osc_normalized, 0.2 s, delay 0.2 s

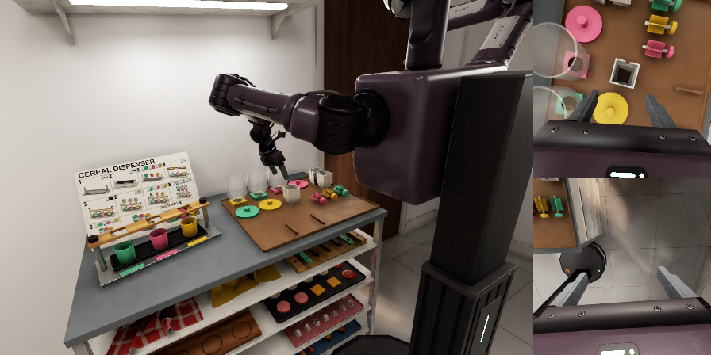R 361 -470 1210, 0 0 -100, 7 -100 0, 110. L 581 87 952, 4 -38 -93, -99 -10 0, 74. Base. Camera -354 597 1355, 84 -40 -36, -46 -89 -8

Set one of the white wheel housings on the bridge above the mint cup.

[0.001, -0.002, -0.001, 0.000, 0.000, 0.000, -1.00, 0.003, -0.101, -0.115, -0.025, -0.006, -0.072, -0.35, 0.000, 0.000, 0.000]
